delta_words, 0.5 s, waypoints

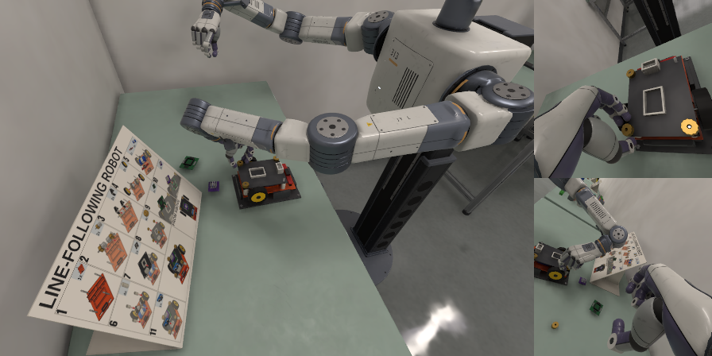R -163 370 856, -4 94 -34, -12 -34 -93, 27, tips 17 18 106, 16 76 107, 6 44 74, -10 40 66, -22 39 59. L -60 571 596, 0 100 0, -77 0 -64, 26, tips 15 -26 124, 24 -67 125, 6 -67 125, -10 -41 62, -21 -39 58. Base. Camera 657, 3 73 68, 100 -4 0

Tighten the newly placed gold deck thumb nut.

R right 0t500500500m500500500r500500500l501500500 L left 1 ccw 53t500500500i500499500m500499500r500500503l500500501 B500500500
